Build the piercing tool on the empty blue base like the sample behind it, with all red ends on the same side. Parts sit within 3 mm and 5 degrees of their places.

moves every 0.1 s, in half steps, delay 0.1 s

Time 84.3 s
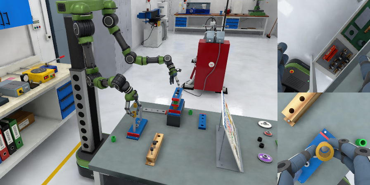C526 R494683551514593467412496453019t500482645i512516646m488520647e417652625 L585696698521597490530483406126t500575645i512426647m488426647e483643737

R498520502t500513495m500485494
R498540502
R498562502
R498582502
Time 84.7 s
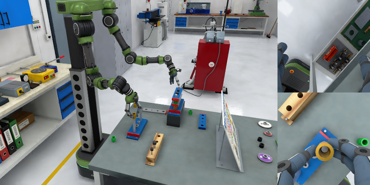C526 R494687551513594468412496453019t500481645i512515646m488520646e417652625 L585696698521597490530483406126t500575645i512426647m488426647e483643737

R496592502
R496592502
R496586502
R498566502
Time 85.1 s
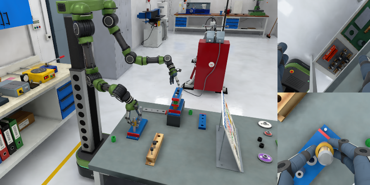C526 R494702551513594468412496453019t500481645i512515646m488520646e416652627 L585696698521597490530483406126t500575645i512426647m488426647e483643737

R498546502
R498526502
R498514502
hold
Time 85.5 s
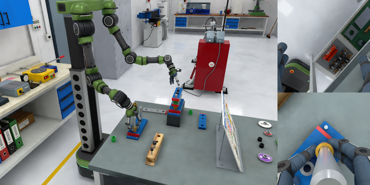C526 R494712551513594468412496453019t500481645i512515646m488520646e416652627 L585696698521597490530483406126t500575645i512426647m488426647e483643737

hold
R498498500
hold
hold
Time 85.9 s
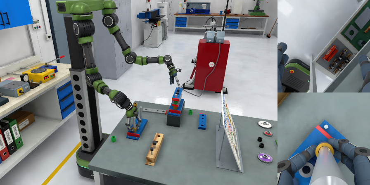C526 R494713551513594468412496453019t500481645i512515646m488520646e416652627 L585696698521597490530483406126t500575645i512426647m488426647e483643737

Rt500506498i500495498m500492498
Rt500501500i500499500m500499500
Rt500499500i500502500m500502500
Rt500498500i500503500m500503500
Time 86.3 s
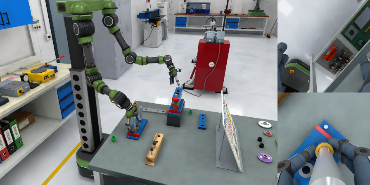C526 R494713551513594468412496453021t500480645i512516646m488520647e416652627 L585696698521597490530483406126t500575645i512426647m488426647e483643737

Rt500496500i500504500m500504500
hold
Ri500504500m500501500
Ri500504500
Rt500499500
